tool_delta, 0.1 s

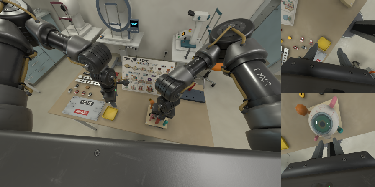R 116 555 195, 0 100 4, 96 1 -27, 32. L -151 486 269, 0 100 -1, 7 -1 -100, 63. Base. Camera 1584, 0 84 54, 100 0 0

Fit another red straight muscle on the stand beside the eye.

R527498462499499525500 L500500500500500500501 B500500500
